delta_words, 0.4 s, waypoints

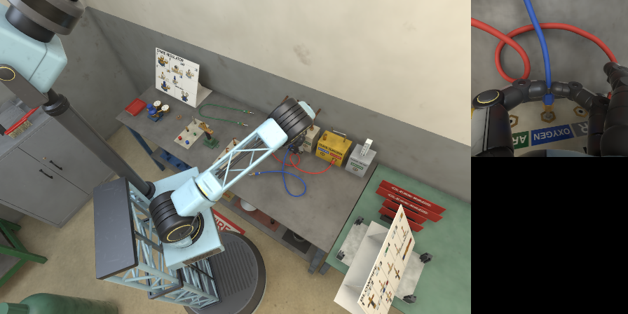R 118 1299 857, -20 98 6, -77 -19 61, 3, tips 0 -16 157, 30 94 176, 0 11 159, -30 94 176. Base. Camera 1344, -13 84 53, 99 15 0

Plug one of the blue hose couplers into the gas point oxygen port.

R right 3 away 4 tipaway 1 close 3t500520487i500500500m500470478r500500500 B500500500
